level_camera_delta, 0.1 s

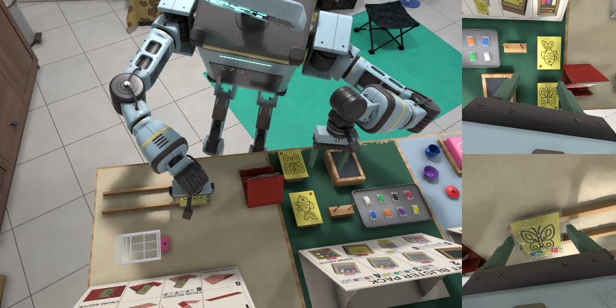R -69 942 424, -5 97 25, -99 -1 -15, 106. L 333 788 460, -1 95 -30, -100 1 7, 74. Base. Camera 969, 5 85 52, 100 -6 0

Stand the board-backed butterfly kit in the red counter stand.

R500504501500500500500 L500500500 B500500500
